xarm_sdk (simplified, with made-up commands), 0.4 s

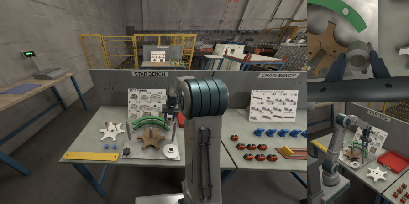R 539 -4 180, 0 1 -100, -10 -99 -1, 43. Base. Camera 12 144 688, 83 -6 -56, -7 -100 0
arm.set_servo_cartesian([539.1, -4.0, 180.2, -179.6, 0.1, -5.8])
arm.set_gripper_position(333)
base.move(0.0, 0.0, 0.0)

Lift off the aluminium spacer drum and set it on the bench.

arm.set_servo_cartesian([559.2, -88.3, 127.2, -179.8, 0.0, -5.8])
arm.set_gripper_position(245)
